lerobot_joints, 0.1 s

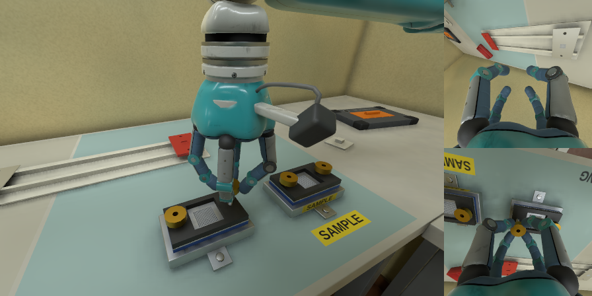R joints 75 28 -70 110 -102 94 -159, 356 -41 66, 0 1 -100, 29 96 1, 20, tips 0 -16 123, 17 0 122, 0 18 122, -17 0 122. L joints 64 105 -69 133 -86 30 -173, 419 307 183, 52 -46 -72, -56 45 -69, 41, tips 0 28 123, 27 0 123, 0 -27 123, -27 0 123. Torso joints 451. Base. Head -6 29. Camera 167 -10 221, 87 -10 -48, -11 -99 0
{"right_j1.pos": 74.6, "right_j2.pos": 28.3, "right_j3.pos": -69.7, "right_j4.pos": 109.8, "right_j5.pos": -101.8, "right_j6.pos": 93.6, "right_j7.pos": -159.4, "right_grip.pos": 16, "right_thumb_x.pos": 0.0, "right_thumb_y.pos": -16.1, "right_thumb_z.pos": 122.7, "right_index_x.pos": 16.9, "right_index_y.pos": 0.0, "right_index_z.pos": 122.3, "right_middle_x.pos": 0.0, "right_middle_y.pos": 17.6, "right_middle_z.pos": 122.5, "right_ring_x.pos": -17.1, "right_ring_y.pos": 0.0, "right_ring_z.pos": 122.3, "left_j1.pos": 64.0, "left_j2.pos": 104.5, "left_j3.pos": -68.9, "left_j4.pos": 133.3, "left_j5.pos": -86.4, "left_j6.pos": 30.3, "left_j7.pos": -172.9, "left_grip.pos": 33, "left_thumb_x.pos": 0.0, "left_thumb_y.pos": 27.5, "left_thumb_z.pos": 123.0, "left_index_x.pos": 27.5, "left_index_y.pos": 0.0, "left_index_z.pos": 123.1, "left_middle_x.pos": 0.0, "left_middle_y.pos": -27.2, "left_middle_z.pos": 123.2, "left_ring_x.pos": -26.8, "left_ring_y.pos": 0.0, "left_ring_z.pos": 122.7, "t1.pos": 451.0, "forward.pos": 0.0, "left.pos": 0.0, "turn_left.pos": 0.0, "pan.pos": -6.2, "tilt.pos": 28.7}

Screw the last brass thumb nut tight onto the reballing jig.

{"right_j1.pos": 74.3, "right_j2.pos": 28.4, "right_j3.pos": -70.5, "right_j4.pos": 109.6, "right_j5.pos": -102.3, "right_j6.pos": 92.8, "right_j7.pos": -163.8, "right_grip.pos": 4, "right_thumb_x.pos": 0.0, "right_thumb_y.pos": -8.1, "right_thumb_z.pos": 118.7, "right_index_x.pos": 6.0, "right_index_y.pos": 0.0, "right_index_z.pos": 117.2, "right_middle_x.pos": 0.0, "right_middle_y.pos": 5.7, "right_middle_z.pos": 117.3, "right_ring_x.pos": -6.3, "right_ring_y.pos": 0.0, "right_ring_z.pos": 117.2, "left_j1.pos": 64.0, "left_j2.pos": 104.5, "left_j3.pos": -68.9, "left_j4.pos": 133.3, "left_j5.pos": -86.4, "left_j6.pos": 30.3, "left_j7.pos": -172.8, "left_grip.pos": 33, "left_thumb_x.pos": 0.0, "left_thumb_y.pos": 26.8, "left_thumb_z.pos": 123.0, "left_index_x.pos": 26.9, "left_index_y.pos": 0.0, "left_index_z.pos": 123.3, "left_middle_x.pos": 0.0, "left_middle_y.pos": -27.5, "left_middle_z.pos": 123.3, "left_ring_x.pos": -27.1, "left_ring_y.pos": 0.0, "left_ring_z.pos": 122.7, "t1.pos": 451.0, "forward.pos": -0.2, "left.pos": 0.0, "turn_left.pos": 0.0, "pan.pos": -6.3, "tilt.pos": 28.7}
